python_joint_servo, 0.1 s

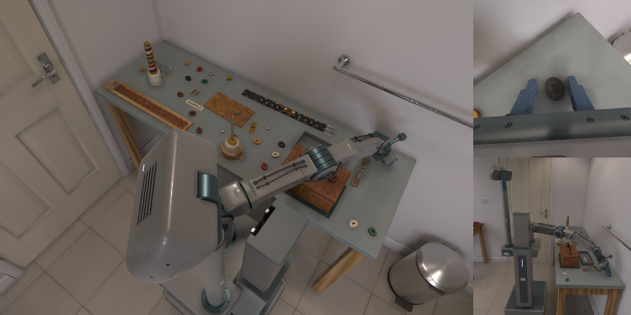R joints 118 81 11 33 -25 30 -161, -317 -762 16, -33 -52 -79, -85 52 1, 44. Torso joints 527. Base. Camera -203 275 1118, 31 -47 -82, -81 -59 3
arm.servo_j([2.065, 1.416, 0.198, 0.583, -0.445, 0.519, -2.811])
arm.gripper.move(0.044)
torso.move(0.527)
base.move(0.000, 0.000, 0.000)

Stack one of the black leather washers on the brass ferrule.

arm.servo_j([2.059, 1.438, 0.193, 0.550, -0.448, 0.531, -2.810])
arm.gripper.move(0.022)
base.move(0.000, 0.000, 0.001)
